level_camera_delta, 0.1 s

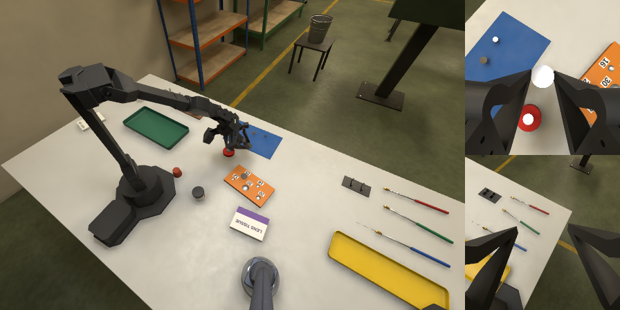R 672 438 94, 10 69 72, 99 -13 -2, 66. L 55 582 499, 57 82 2, 0 3 -100, 29. Camera 661, 0 79 61, 100 0 0

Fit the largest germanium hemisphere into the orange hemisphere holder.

R500500500 L491497456502513499497
